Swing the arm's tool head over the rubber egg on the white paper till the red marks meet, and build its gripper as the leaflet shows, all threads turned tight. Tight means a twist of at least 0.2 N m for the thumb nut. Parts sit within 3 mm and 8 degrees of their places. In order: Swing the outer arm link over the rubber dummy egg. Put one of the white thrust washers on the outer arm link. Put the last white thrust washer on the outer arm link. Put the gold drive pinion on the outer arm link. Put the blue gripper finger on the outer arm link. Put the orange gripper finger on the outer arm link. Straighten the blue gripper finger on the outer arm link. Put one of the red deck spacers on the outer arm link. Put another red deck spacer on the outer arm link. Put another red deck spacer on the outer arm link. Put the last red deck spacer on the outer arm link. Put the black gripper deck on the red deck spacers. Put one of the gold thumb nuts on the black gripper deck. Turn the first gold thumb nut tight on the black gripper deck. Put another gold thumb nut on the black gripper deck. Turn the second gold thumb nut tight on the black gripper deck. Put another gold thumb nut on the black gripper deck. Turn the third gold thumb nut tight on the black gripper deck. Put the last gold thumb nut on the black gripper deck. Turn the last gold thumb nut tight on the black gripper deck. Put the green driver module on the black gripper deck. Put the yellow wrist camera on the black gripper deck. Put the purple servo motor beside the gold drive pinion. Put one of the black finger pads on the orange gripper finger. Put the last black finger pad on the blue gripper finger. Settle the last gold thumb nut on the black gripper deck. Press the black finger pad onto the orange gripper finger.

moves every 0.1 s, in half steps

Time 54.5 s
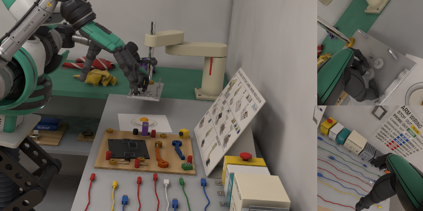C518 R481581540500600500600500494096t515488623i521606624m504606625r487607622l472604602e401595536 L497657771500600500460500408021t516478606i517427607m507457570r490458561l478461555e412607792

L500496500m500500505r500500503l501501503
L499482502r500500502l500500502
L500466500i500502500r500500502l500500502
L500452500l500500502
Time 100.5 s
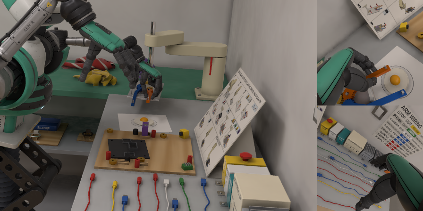C518 R481581540500600500600500494096t515488623i521606624m504606625r487607622l472604602e401595536 L506651750500599489400501509010t515467625i525442626m506441626r490457556l478458551e405613792

Lt501502500i500497500m500498500
Lt501505499i500494499m500494499r500501502l500501502
Lt500503499i500495499r500503504l500501503
Lm500497500r500502506l501502505
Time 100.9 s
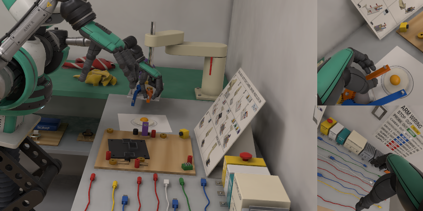C518 R481581540500600500600500494096t515488623i521606624m504606625r487607622l472604602e401595536 L506651750500599489400501509019t516470624i524437625m506437625r490458558l478459553e405613792

Li499499500r500501504l500501503
L500492500t499502500i499498500m500498500l501502504
L500472500r500500502
L498454499503500500500m500498500l501501503
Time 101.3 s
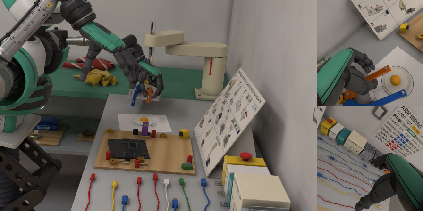C518 R481581540500600500600500494096t515488623i521606624m504606625r487607622l472604602e401595536 L506649750500599489400501509022t515472624i523434625m506435625r490459562l479461557e405613792

L494450500r500500502
L487458500508500499500r500500502
L480474499520500498500r500500502l500500501
L470490498531500498500
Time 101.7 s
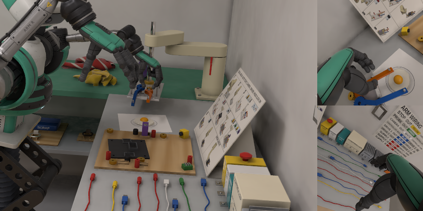C518 R481581540500600500600500494096t515488623i521606624m504606625r487607622l472604602e401595536 L504641750501600497400501509024t515473624i523434625m506434625r490460565l479461559e406612792

L460502497535500496500r500500501
L456510496537500497500
L456518493535500499500
L460524495530500499500
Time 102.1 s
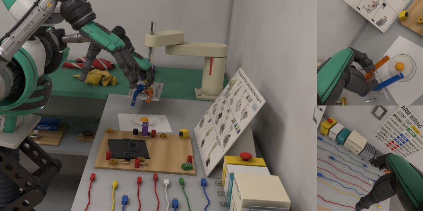C518 R481581540500600500600500494096t515488623i521606624m504606625r487607622l472604602e401595536 L495642750503597523400501509024t515473624i523434625m506434625r490460566l479461560e403612792

L471530497517500499500e483512498
L486528498507500501500e491512498
hold
L500504500
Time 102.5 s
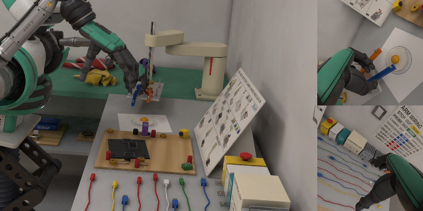C518 R481581540500600500600500494096t515488623i521606624m504606625r487607622l472604602e401595536 L491647750503595531400500509024t515473624i523434625m506434625r490460566l479461560e401614792

hold
hold
hold
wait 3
L499502502493500499500
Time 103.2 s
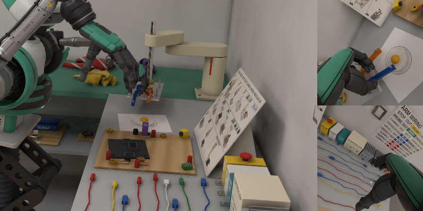C518 R481581540500600500600500494096t515488623i521606624m504606625r487607622l472604602e401595536 L492648750503595530400500509024t515473624i523434625m506434625r490460566l479461560e401614792

L497506503484500500500
L499512504482498500500
L499514504484498500500
L499520502
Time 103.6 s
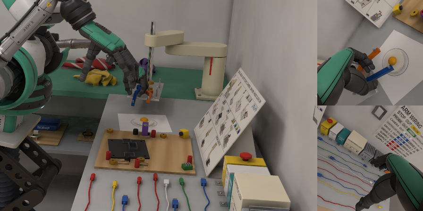C518 R481581540500600500600500494096t515488623i521606624m504606625r487607622l472604602e401595536 L491650750503598519400501508024t515473624i523434625m506434625r490460566l479461560e396617791

L500524500497500500500
L500518500
hold
hold
Lt500498500i500502500m500503500
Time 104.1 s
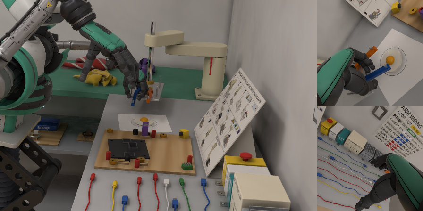C518 R481581540500600500600500494096t515488623i521606624m504606625r487607622l472604602e401595536 L491653750503598519400501508024t515473624i523434625m506434625r490460566l479461560e395617790

Lt500496500i500504500m500505500
Lm500505500
Lt500497500i500504500m500505500
Lt500497500i500504500m500505500
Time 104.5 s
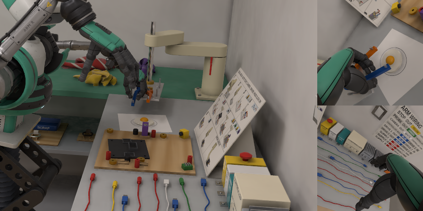C518 R481581540500600500600500494096t515488623i521606624m504606625r487607622l472604602e401595536 L491653750503598519400501508015t515469624i523438625m506439625r490460566l479461560e395617790

Lt500497500i500504500m500505500
Lt500497500i500504500m500506499
Lt500501500i500504500m500501499
Li500504500
